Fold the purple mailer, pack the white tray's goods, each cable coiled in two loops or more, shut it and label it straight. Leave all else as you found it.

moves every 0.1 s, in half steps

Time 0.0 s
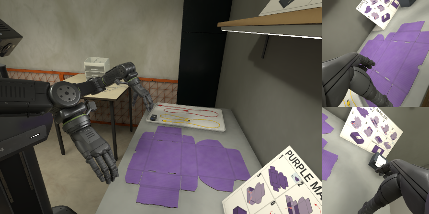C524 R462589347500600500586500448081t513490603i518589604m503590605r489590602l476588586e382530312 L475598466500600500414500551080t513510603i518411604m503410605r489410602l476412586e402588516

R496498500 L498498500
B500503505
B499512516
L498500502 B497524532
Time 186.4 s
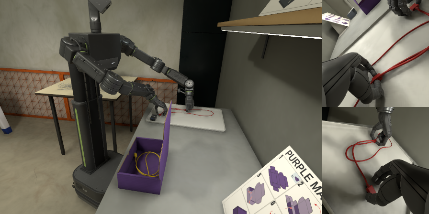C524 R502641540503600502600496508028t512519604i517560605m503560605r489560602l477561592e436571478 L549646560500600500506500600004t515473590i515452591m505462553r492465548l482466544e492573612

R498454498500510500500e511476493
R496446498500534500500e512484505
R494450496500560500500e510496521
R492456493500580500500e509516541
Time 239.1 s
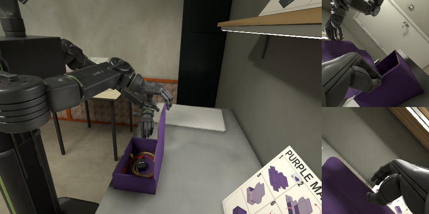C524 R502570403537593500593463501026t513520604i518558605m503559605r489558602l476560592e430539334 L480625442500577436499564577000t512465603i518459605m504459605r489458602l477457592e424580523

R494536498t500504500i500494500m500495500r501494500l500495500 L495488490500500498500i500502499m500501499r500500501l500500499
Ri500494500m500495500r500494500l501495500 L495494486i500501500l500499499
Rt500503501i500494500m500495500r500494500l501494500 L497504488t500497499l500498500
Rt500503501i500494500m500495500r500494500l500494500 L497510492r500499500
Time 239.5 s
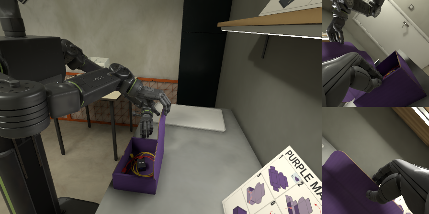C524 R501574403537593500593463501015t513524605i518551606m503552605r490551603l477553592e430542334 L479625440501576436499564576000t512464603i519458605m503459605r489458603l476456592e424579523

Rt500504500i500494500m500495500r500494500l500495500 L496514496
Rt500506500i500494500m500495500r500494500l500494500 L496516498t500495498i499504498m500503499r500504500l500504500
Rt500506500i500494500m500495500r500494499l500494500 L496516498
R494502498500500494500t500506500i500495499m500495500 L498516496t501495499m500504500
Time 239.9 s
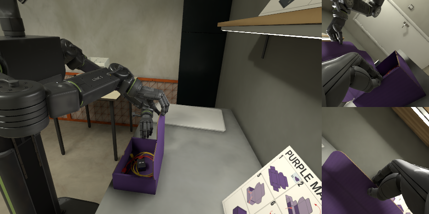C524 R501574403538593500593462501004t513530605i518545606m503546605r490543602l477546592e430542334 L479625440501576435500565576000t511463603i518459605m503457605r489461603l476460592e424580523

R472508500500498470500t500503499i500497499l500497500 L498516496
R448514502500498446500t500508497i499494498m500499499r500496500l500496500e476546474 Lt502494499i499504499
R429524505502496426500t501514494i499490496m500499498e468572475
R427534507504496416500t501518493i498487495m500498498r501498499l501498499e459602481 Lm501505499
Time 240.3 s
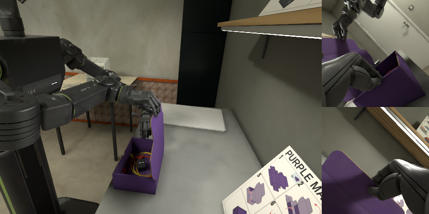C524 R494575404562578499578438502000t514532604i518545606m503544604r489541603l476543593e427547331 L479625440501576435500565576000t511462603i518458605m503457605r489462603l476460592e424580522

R437548505505496414500r501496498l502497499e444638494
R454564505507498414500t501516494e433658509
R476580500504498420500i500487495r500497499l501497499e428656525
R496594498503498430500e433638539
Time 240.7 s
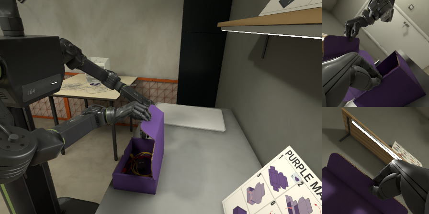C524 R488582405590543502543410501000t513534603i516545606m503545604r489543603l476543592e418569331 L479625440501576435500565576000t511462603i518458606m503457605r489462603l476460592e424580522

R512598497502498442500r501495498e444616550
R522596496501498456500e454594557 Lt502499500i499504499
R535590495501498466500t502516493i501489496l499500500e465578564
R537576495500500476500i501490496l500499500e471564560 Lt502495498i499505498
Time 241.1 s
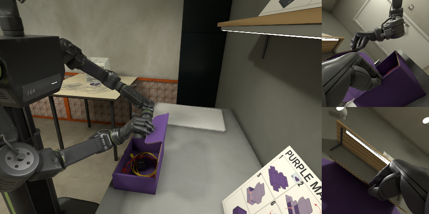C524 R493594404598518502518402501004t512531604i518546607m503549606r488548605l476541592e410585339 L479625440501576435500565576000t511463604i518458605m503457605r489462603l476460592e424580522

R516544497500500496500e466548531
R488504499501500514500m501490496r502489495e458532497
R468472502502500526500e456516471
R462452503501498534500r503486494
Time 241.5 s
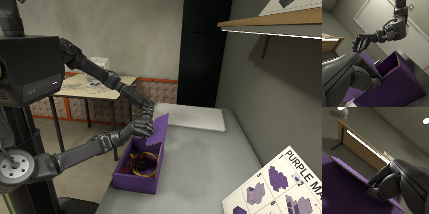C524 R491594404598522501522402501005t513530605i519546606m503549606r488548605l477540592e405591341 L479625440501576435500565576000t511463604i518459605m503457605r489462603l476460592e424580522

R470438502501498542500
R478434502501498544500t502513495i498492497m500494497r501493497
R486450501499498534500t500502500i499498500m500501500r499500500
R492470501t499497501i500501500m500505501r499504501l500501500
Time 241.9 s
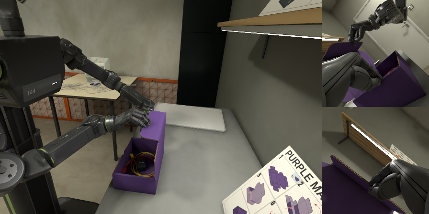C524 R487586405591542502542409501002t513532604i518546607m503547605r489545604l477540592e403589336 L479625440501576435500565576000t511463604i518459605m503457605r489462603l476460592e424580522

Rt500496501i501502500r499505501l499502500
Rt500496500i501503500m500505501r500505501l500502500
Rt500496500i500503500m500504501r500504500l500503500
Rt500494500i500508500m500506500r501507499l500507500
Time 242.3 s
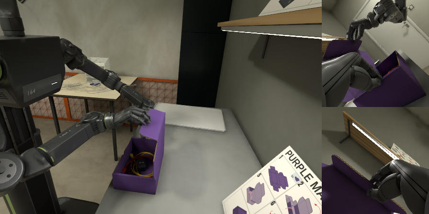C524 R487585405590544502544410502012t513527605i519549606m503553607r489551604l477543592e403589336 L479625440501576435500565576000t511463604i518459605m503457605r489462603l476460592e424580522

Rt500493500i499510499m500506499r501511499l500515500
Rt500495500i499507499m500504499r501506499l500512500
Rr500503499l500507500
Rr500499499l500505500
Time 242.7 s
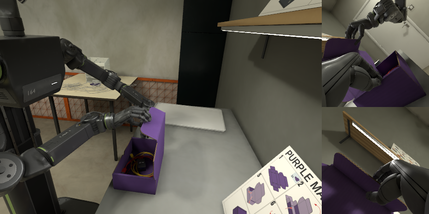C524 R487585405590544502544410502024t513521605i518557605m503558606r490558603l477556592e403589336 L479625440501576435500565576000t511463604i518459605m503457605r489462603l476460592e424580522

hold
hold
hold
R494496498
R472484502
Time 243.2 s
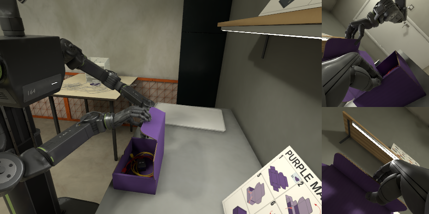C524 R487585405590544502544410502024t513521605i518557605m503558606r490558602l477559592e403589336 L479625440501576435500565576000t511463604i518459605m503457605r489462603l476460592e424580522

R452468502502498506500t500497500i500503500m500503500r500503500l500503500
R452448502504490524500t500492500i500508500m500508500r500509500l500508500e504476470
R466434499505480546500t500490500i500510500m500510500r500510500l500510500e525448458
R482428497507472565500e546420451
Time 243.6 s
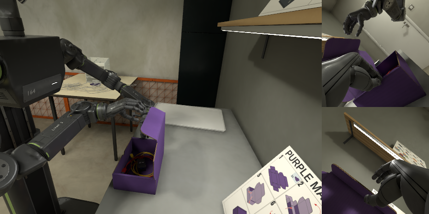C524 R480577406582556508556418502041t513513605i518566605m503566606r490567603l477568592e403586332 L479625440501576435500565576000t511463604i518459605m503457605r489462603l476460592e424580522

R496430496508468575500e557402456
R516448495510472583500e566396471
R539466493509480587500e569400487
R559486492511488589500e572406507
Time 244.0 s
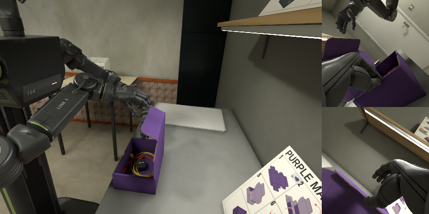C524 R483571405548585520586449509045t513511605i518568605m503568606r490568602l477570592e413571326 L479625440501576435500565576000t511463604i518459605m503457605r489462603l476460592e424580522

R573500491513494591500e575396520
R583510488513498593500e574384528
R579510488511500587500e569386537
R557504488509500561500e548414530
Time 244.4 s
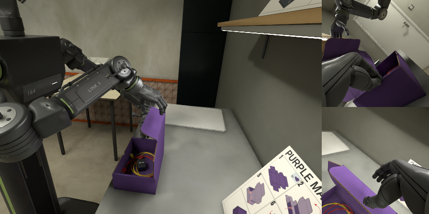C524 R494573404502596526600495508045t513511605i518568605m503568606r490568602l477570592e425554330 L479625440501576435500565576000t511463604i518459605m503457605r489462603l476460592e424580522

R531500492
hold
hold
hold
hold
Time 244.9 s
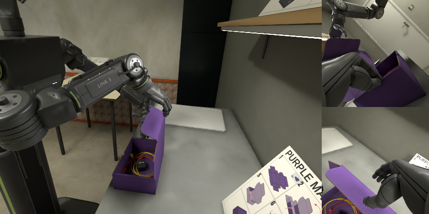C524 R496572403493596528600504508045t513511605i518568605m503568606r490568602l477570592e428548332 L479625440501576435500565576000t511463604i518459605m503457605r489462603l476460592e424580522

R504504504495474492500t500497500i499503500m500502500r500503500l500503500
R505508508487446483500t500492500i499508500m500508500r500509500l501505500
R507512513484426477500t500492500i500508500l501505500
R505514514482416475500
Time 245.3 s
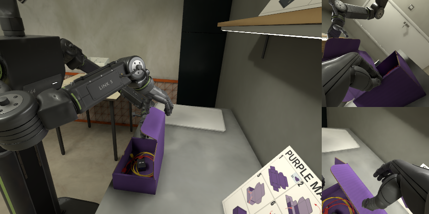C524 R497573404494597522595499530058t513505605i517575606m503575606r489575603l477575592e428548333 L479625440501576435500565576000t511463604i518459605m503457605r489462603l476460592e424580522

R505514514480414472500l499503499
R505512514480412472500l499503499
R505512514480412472500
R505514514480412472500
